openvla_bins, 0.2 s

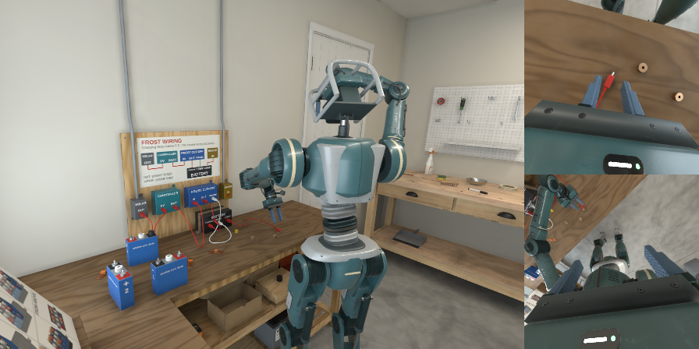R 323 -282 1334, -3 97 23, 97 -3 26, 110. L 87 252 1541, 27 95 -17, -78 11 -62, 36. Base. Camera 654, 3 -97 -22

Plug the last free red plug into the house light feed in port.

128 128 128 128 128 128 255 128 128 128 128 128 128 83 128 128 128
